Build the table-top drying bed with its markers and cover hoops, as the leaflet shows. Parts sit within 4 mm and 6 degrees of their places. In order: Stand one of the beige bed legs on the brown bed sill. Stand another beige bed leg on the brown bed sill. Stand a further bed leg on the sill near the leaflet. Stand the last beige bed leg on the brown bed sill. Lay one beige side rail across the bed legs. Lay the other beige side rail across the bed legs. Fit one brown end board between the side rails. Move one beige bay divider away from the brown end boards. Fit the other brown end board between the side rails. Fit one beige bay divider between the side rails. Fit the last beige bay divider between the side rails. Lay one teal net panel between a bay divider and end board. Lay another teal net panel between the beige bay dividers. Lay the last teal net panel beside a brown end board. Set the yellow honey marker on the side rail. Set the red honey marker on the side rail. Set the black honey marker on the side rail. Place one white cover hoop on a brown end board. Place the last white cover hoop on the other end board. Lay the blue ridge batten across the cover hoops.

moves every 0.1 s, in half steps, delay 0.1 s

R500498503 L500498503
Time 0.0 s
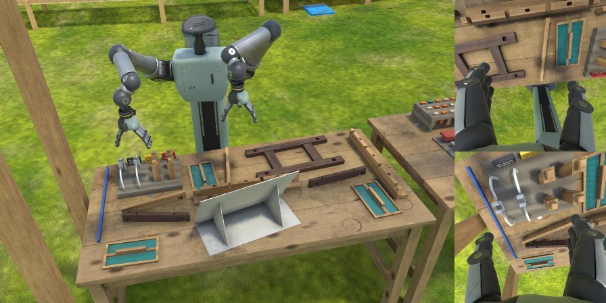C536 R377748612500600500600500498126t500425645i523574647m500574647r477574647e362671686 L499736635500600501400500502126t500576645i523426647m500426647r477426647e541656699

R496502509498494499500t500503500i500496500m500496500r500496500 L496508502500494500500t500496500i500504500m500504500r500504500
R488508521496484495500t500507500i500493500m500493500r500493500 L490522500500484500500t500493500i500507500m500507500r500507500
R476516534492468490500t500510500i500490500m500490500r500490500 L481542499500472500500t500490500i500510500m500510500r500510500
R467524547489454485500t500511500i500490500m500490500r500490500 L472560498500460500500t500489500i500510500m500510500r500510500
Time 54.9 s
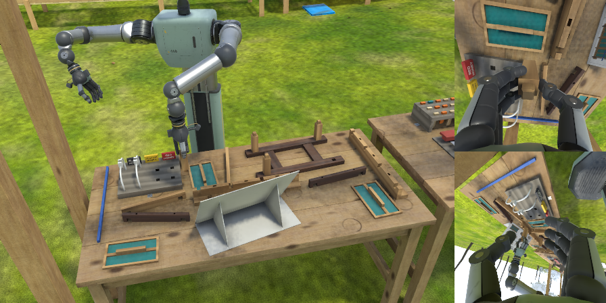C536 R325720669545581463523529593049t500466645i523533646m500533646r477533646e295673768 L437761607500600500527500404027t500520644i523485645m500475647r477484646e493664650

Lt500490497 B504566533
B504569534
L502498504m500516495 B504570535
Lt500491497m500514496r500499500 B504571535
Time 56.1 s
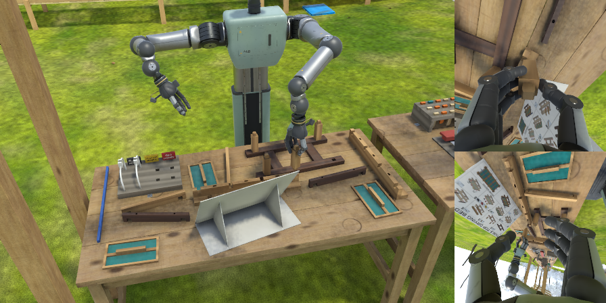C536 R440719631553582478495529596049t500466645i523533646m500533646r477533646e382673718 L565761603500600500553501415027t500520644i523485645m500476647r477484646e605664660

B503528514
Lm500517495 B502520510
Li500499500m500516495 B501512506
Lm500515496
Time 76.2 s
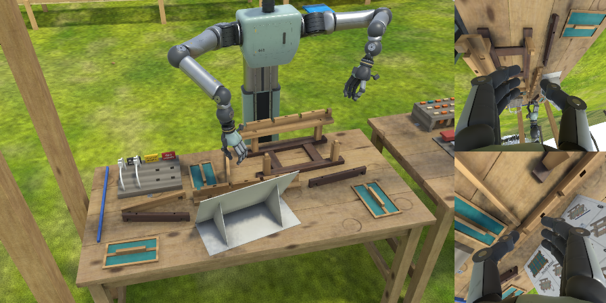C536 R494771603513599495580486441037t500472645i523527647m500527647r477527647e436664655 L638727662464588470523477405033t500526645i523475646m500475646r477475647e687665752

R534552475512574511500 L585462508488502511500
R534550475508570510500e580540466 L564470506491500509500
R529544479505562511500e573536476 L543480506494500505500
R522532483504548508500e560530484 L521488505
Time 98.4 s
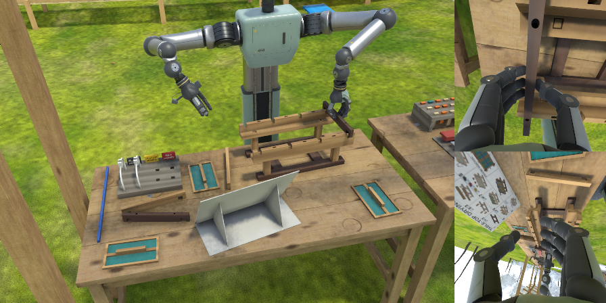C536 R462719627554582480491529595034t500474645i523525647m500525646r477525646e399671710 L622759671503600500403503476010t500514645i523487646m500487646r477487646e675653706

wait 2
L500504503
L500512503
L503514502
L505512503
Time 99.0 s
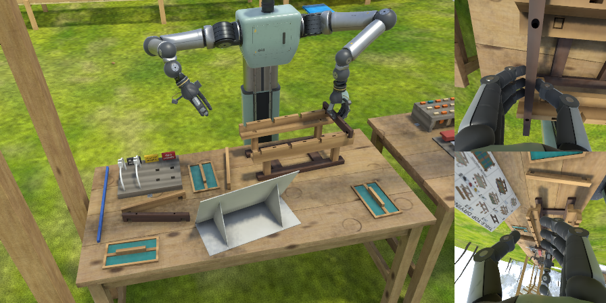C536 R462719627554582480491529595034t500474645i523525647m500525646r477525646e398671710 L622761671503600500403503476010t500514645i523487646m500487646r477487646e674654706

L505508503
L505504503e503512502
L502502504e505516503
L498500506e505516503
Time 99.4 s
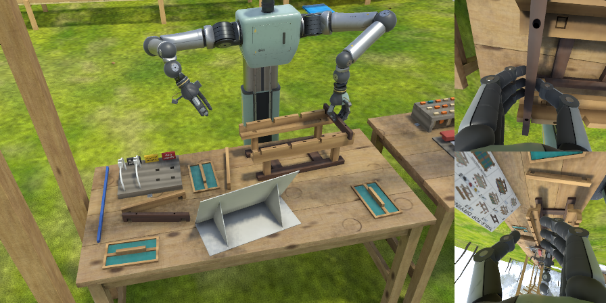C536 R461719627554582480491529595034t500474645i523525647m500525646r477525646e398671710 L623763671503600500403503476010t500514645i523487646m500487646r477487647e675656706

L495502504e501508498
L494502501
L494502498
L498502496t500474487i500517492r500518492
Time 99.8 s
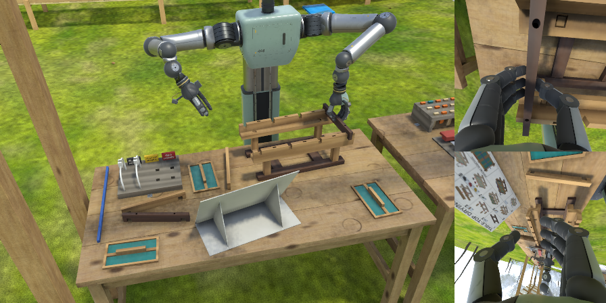C536 R462719627554582480491529595034t500474645i523525647m500525646r477525646e399672710 L622763671503600500403503476010t500514645i523487646m500487646r477487646e675658706

L501500498
L504498501
L508498503
L507498505
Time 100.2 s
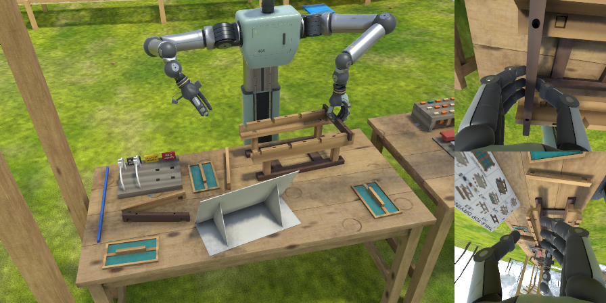C536 R462719627554582480491529595034t500474645i523525647m500525646r477525646e399672710 L622764670503600500403503476010t500515645i523487646m500487646r477487646e675658706

L505500506
L503500507
L501500506
L498500503
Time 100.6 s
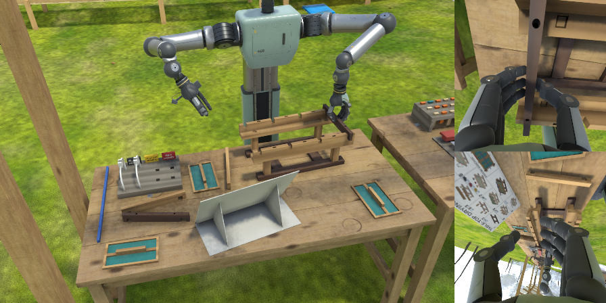C536 R461719627554582480491529595034t500474645i523525647m500525646r477525646e398672710 L622764671503600500403502476010t500515645i523487646m500487646r477487646e675658706

L496500502
L496500499
L500502500
L504504501
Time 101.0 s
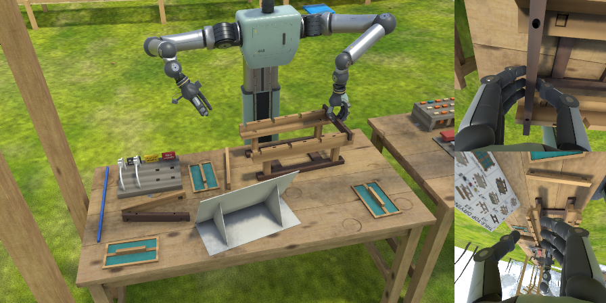C536 R462719627554582480491529595034t500474645i523525647m500525646r477525646e399672710 L622764671503600500403503476010t500515645i523487646m500487646r477487646e675658705

hold
hold
hold
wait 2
L500506503
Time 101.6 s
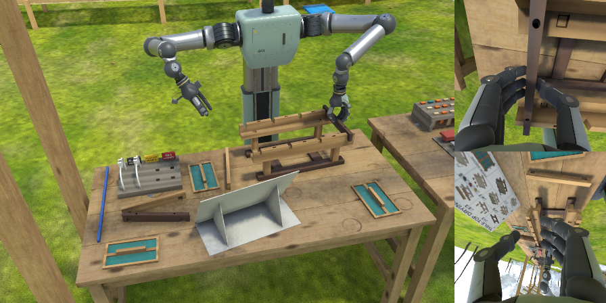C536 R462719627554582480491529595034t500474645i523525647m500525646r477525646e399672710 L622765671503600500403503476010t500515645i523487646m500487646r477487646e675659706

L500514503
L500516503
L502512501
L502506501
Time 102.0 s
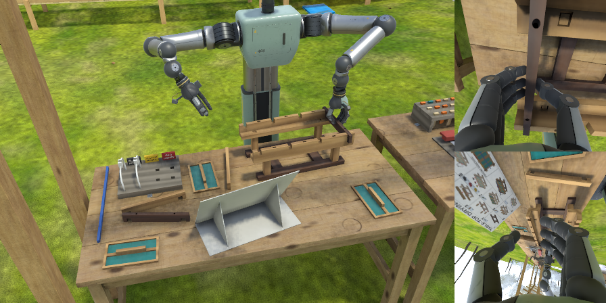C536 R462719627554582480491529595034t500474645i523525647m500525646r477525646e399672710 L622768671503600500403503476010t500515645i523487646m500487646r477487646e675660705

Lt500475487m500513494
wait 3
Lt500487495i500509497m500507498r500509497
Lt500500501i500501500m500501500r500501500
Lt500501500i500499500m500499500r500499500
hold
Lt500500499i500499499m500499499r500499499
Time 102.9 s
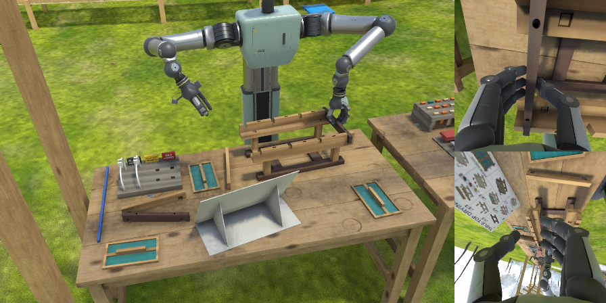C536 R462719627554582480491529595034t500474645i523525647m500525646r477525646e399672710 L622768671503600500403503476013t500517646i523486647m500486646r477486647e675660705

Lt500501500m500499500r500499500
Lt500505499i500495500m500495500r500495500
Lt500505499i500495500m500495500r500494500
L500490503m500496500r500496500
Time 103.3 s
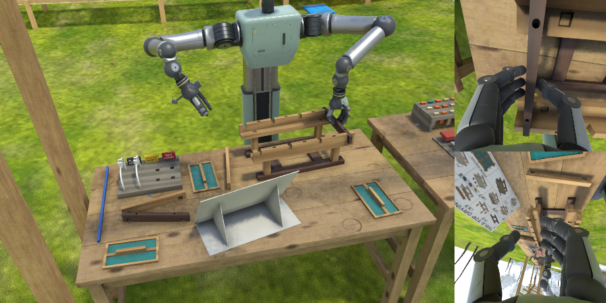C536 R462719627554582480491529595034t500474645i523525647m500525646r477525646e399672710 L622769671503600500403503476019t500519645i523483646m500483646r477483647e675661705

L500474503t500502500
L503456502499498502500t500503500i500497500m500497500r500497500
L506444502498494503500t500505500i500495500m500495500r500495500
L514442500497484505500r500495500
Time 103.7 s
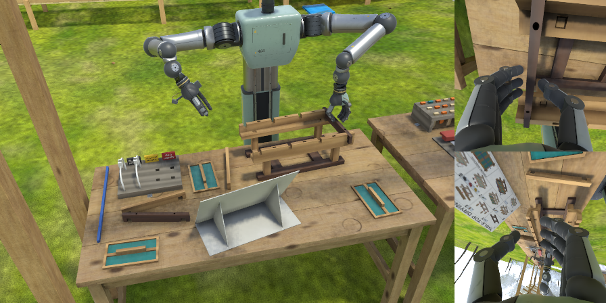C536 R462719627554582480491529595034t500474645i523525647m500525646r477525646e399672710 L622762671502600499403502475026t500523645i523479646m500479646r477479646e676658707

L527446497492468511500e530484568
L542450496489452519500
L553446494487440525500
L559444493489434529500
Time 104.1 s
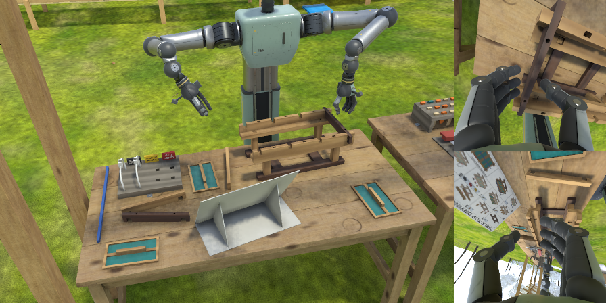C536 R461719627554582480491529595034t500474645i523525647m500525646r477525646e399671710 L629750669493599492414490450033t500526645i523476646m500476646r477475647e682656722

L559440490491432533500
L556440490494434533500
L557440489497434535500
L559440490500436539500
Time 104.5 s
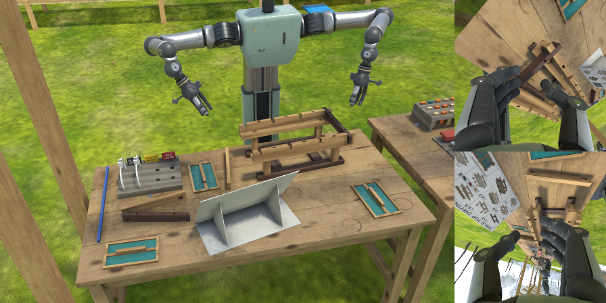C536 R462719627554582480491529595034t500474645i523525647m500525646r477525646e399671710 L641737666476595478455470416033t500527645i523475646m500476646r477475647e687664747

L557442492503438541500
L556442490506442541500
L547450492506452536500
L533464494505464528500
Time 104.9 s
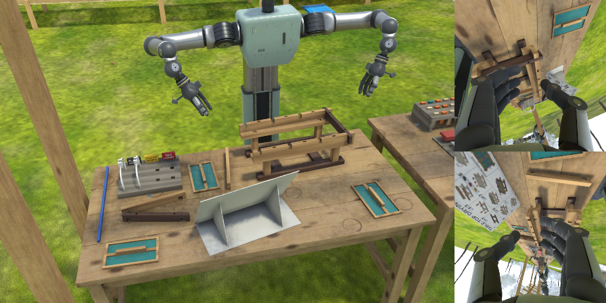C536 R462719627554582480491529595034t500474645i523525647m500525646r477525646e399671710 L653724663461586467506466406033t500527645i523475646m500476646r477475647e686670760

L521476498503476520500
L513484499502488511500
hold
hold
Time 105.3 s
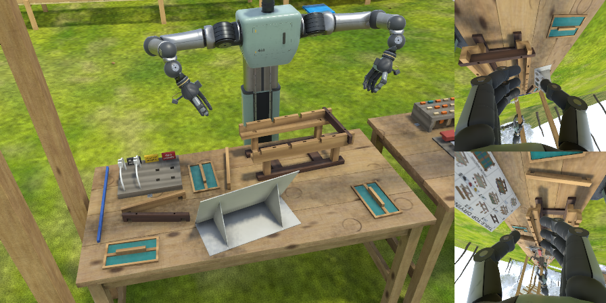C536 R462719627554582480491529595034t500474645i523525647m500525646r477525646e399671710 L658720662456581462525471408034t500527645i523475646m500476646r477475647e686671763

hold
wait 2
L496500502500498500500
hold
hold
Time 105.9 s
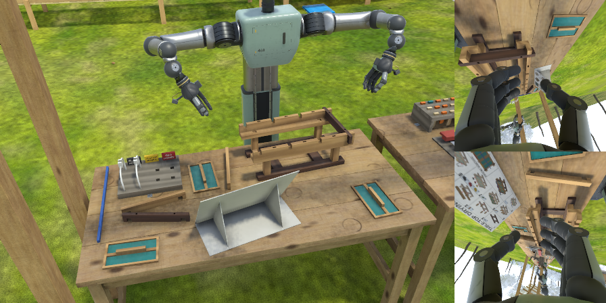C536 R462719627554582480491529595034t500474645i523525647m500525646r477525646e399671710 L657720662456582462525471408034t500527645i523475646m500476646r477475647e686671763

hold
B500498502
B499491506
B498481514
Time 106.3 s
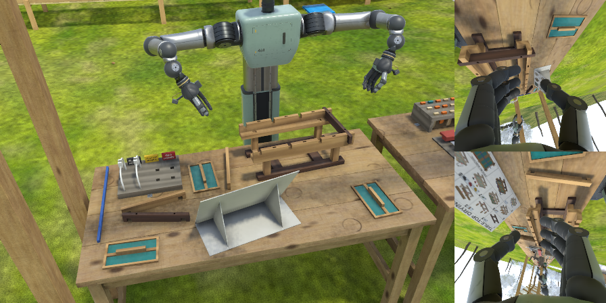C536 R462719626554582480490529595034t500474645i523525647m500525646r477525646e398671710 L657720663456582462526471408034t500527645i523475646m500476646r477475647e685671763

B498470521
B497459528
B496450534
B496443540
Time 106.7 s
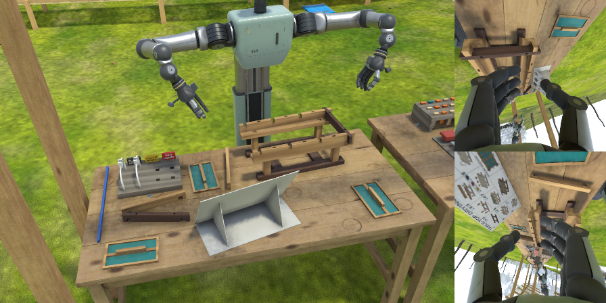C536 R457719620555582484484529594034t500474645i523525647m500525646r477525646e389671700 L650720670459581459532471410034t500527645i523475646m500476646r477475647e673671771

B497439543
B497435546
B497434546
B496434546
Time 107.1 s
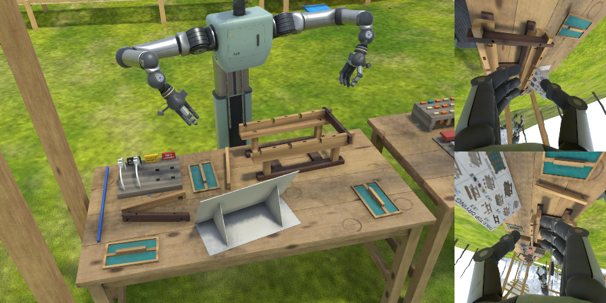C536 R448719606557582491471529591034t500474645i523525647m500525646r477525646e372671678 L632720681465582454544471415034t500527645i523475646m500476646r477475647e644671784

B496436546
B497439544
B497445539
B497451534
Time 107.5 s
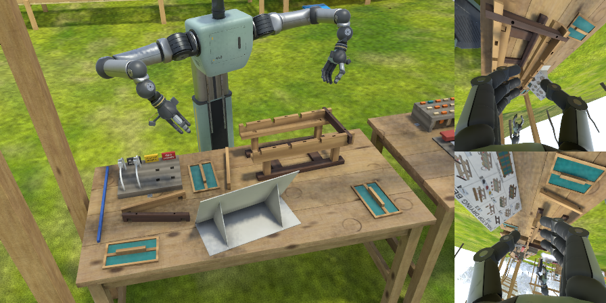C536 R442719591557582499459529586034t500474645i523525647m500525646r477525646e356671651 L614720691472582450555471422034t500527645i523475646m500476646r477475647e611671794

B497460528
B498470522
B498481514
B499491506
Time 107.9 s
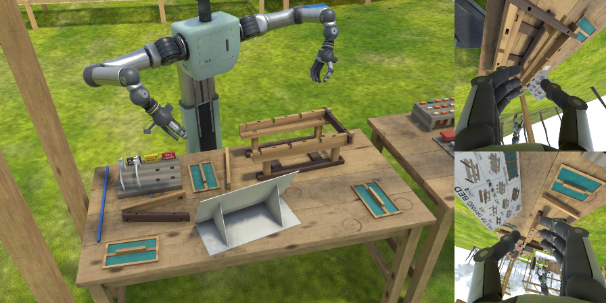C536 R439720582557582504453529583034t500474645i523525647m500525646r477525646e348671633 L602720694476582448561471426034t500527645i523475646m500476646r477475647e589671798

hold
hold
hold
hold
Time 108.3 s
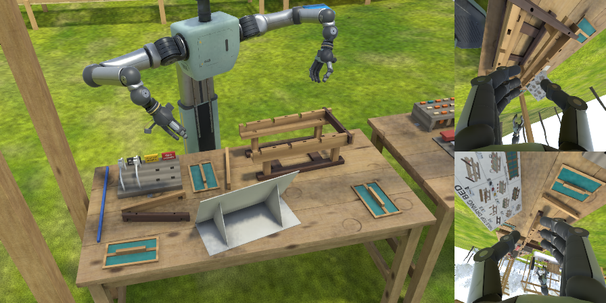C536 R440719582557582504452529583034t500474645i523525647m500525646r477525646e347671631 L603720695476582447561471427034t500527645i523475646m500476646r477475647e586671798

L496496499
hold
hold
hold
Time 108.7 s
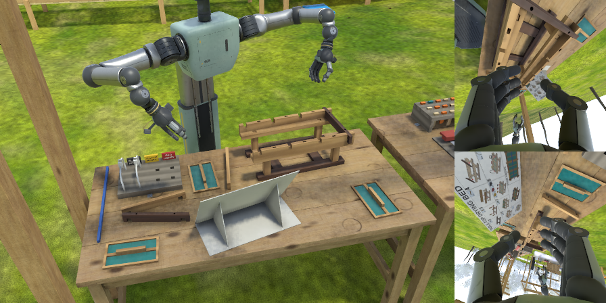C536 R439719581557582504452529583034t500474645i523525647m500525646r477525646e347671631 L602720695476582447561471427034t500527645i523475646m500476646r477475647e586671798

R491516496502504504500
R481536489505508511500
R469560478507514515500
R459580468508518520500
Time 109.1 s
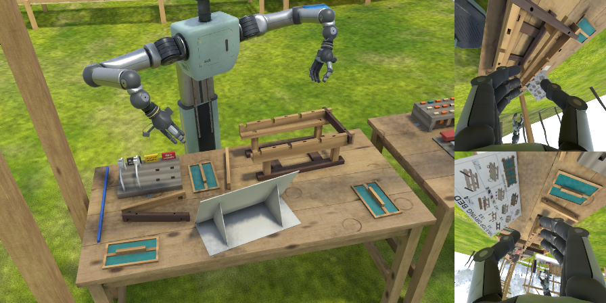C536 R436725580553585504454525585034t500474645i523525647m500525646r477525646e347671631 L602720695476582447561471427034t500527645i523475646m500476646r477475647e586671798

R449596464510522524500
R447604460510524527500
R446606459508526527500
R447606460505528528500
